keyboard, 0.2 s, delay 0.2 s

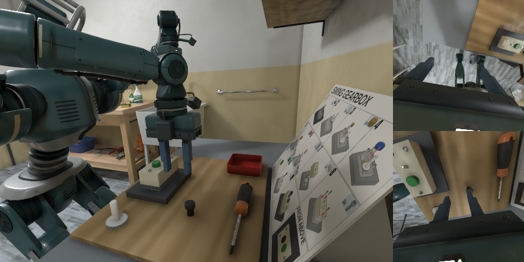R -55 194 412, 0 100 0, 94 0 -35, 40. L -90 13 787, 0 100 0, -35 0 -94, 110. Base. Camera 1159, -2 26 96, 100 6 0

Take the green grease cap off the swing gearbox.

R> a16 f1 w21
